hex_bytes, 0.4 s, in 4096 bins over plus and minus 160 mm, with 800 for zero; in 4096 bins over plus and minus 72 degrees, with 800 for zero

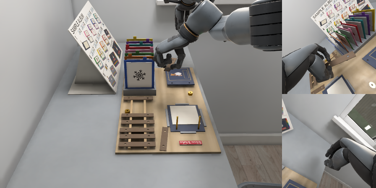R 163 402 1196, 0 100 5, 1 -5 100, 9, tips 17 34 123, 25 59 125, 6 60 124, -13 40 67. L 84 430 853, -1 100 0, 99 1 -15, 6, tips 17 -30 108, 25 -60 110, 6 -45 64, -14 -43 57. Base. Camera 582, -1 53 85, 100 1 0

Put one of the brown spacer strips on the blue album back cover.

800800800800800800E6B80080080080080080080080080080080080068187D8008077FC9CBFFF800800800800800800800800800800800800800800800
